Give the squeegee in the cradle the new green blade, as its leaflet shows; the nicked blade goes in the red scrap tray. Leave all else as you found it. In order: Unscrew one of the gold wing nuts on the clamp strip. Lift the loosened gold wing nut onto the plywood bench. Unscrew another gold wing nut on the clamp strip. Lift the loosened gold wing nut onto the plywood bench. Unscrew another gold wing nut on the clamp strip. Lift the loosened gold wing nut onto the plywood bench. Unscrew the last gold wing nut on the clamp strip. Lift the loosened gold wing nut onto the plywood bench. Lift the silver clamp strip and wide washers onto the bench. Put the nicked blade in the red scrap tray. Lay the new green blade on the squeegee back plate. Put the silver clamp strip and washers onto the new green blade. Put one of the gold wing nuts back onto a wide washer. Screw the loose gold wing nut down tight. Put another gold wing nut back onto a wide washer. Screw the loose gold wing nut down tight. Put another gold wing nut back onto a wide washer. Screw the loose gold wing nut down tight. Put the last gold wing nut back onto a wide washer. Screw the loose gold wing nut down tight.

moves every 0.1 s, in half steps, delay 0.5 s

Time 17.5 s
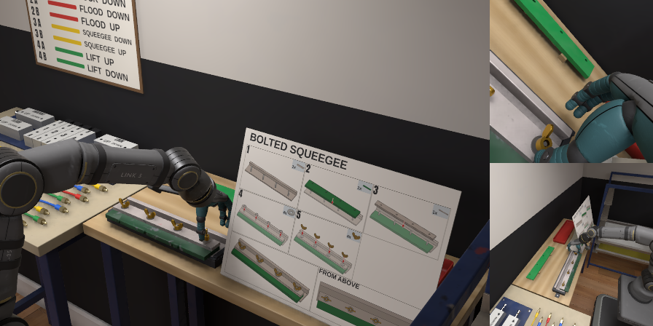C527 R482680532500600500559500580056t518504605i518572606m503573605e410613462

R476498522
R471498513t502501500
R470500498
R469500488
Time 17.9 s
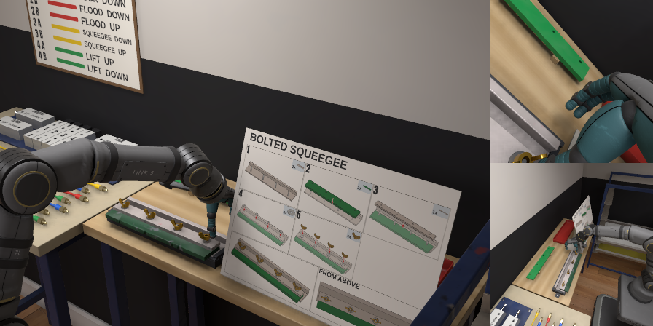C527 R486680537500600500559500580058t511502604i518572606m503573605e414615466

R476500475
R482498470
R496498468
R506500467
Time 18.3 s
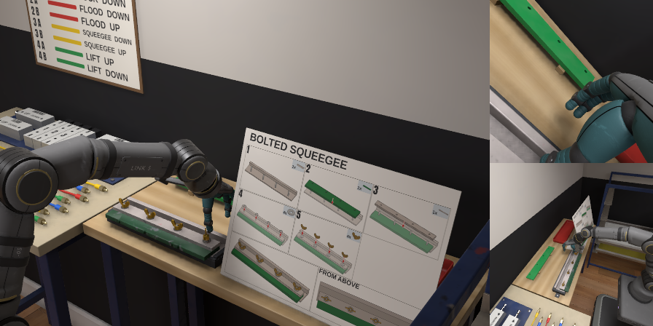C527 R483680541500600500559500580054t512506605i518572606m503573605e413615468

R517500473
R527500480
R533500492
R530500502
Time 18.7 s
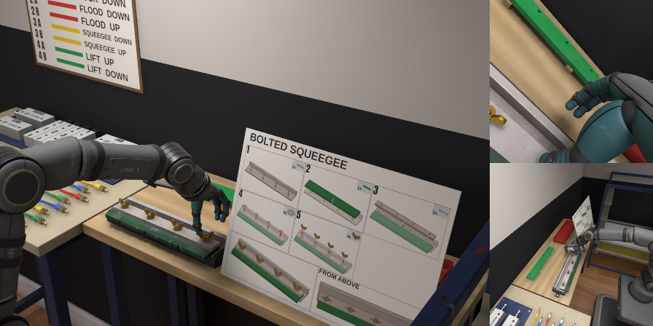C527 R478680538500600500559500581054t513506604i518572606m503573605e409613463

R505500506
R481500506
R475500504
hold
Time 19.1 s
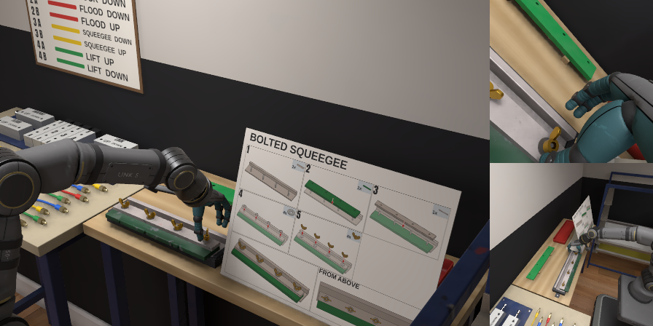C527 R480680532500600500559500581054t513506604i518572606m503573605e409612461

hold
hold
R496502495t500504500i500499500m500497500
R491502491t500509500i500493500m500492500
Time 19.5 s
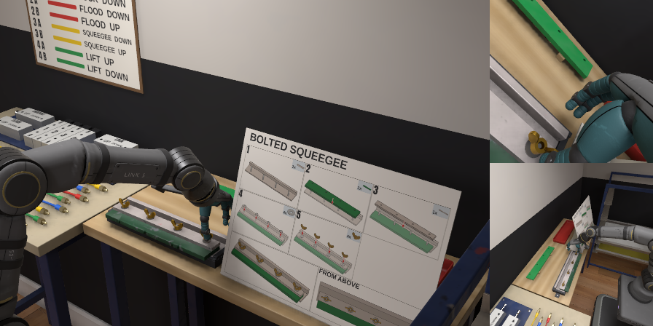C527 R482680533500600500559500581054t513506604i518572606m503573605e410613462

R489504487t500513500i500490500m500488500
R489504487500498500500t500512500i500489500m500488500
R489506487t500510500i500488500
R488504489t500502499i500497499m500499499
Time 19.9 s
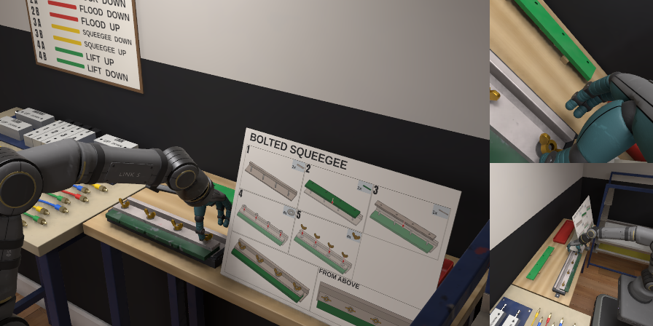C527 R480680533500600500559500581054t513506604i518572606m503572605e409613462

Rt500499500i500497500m500498500
Rt500502500i500497500m500497500
R501500498t500503500i500495499m500498500
Rt500500501i500497500m500498500
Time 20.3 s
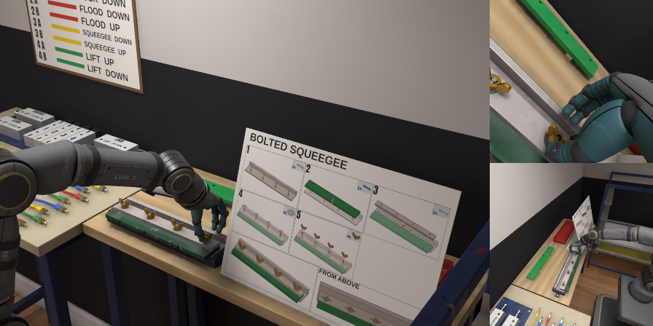C527 R478681531500600500559500581030t513519604i518562606m504560605e408612460

Rt500504500i500495500m500495500
hold
Rt500505500i500495500m500495500
Rt500504500i500494500m500495500
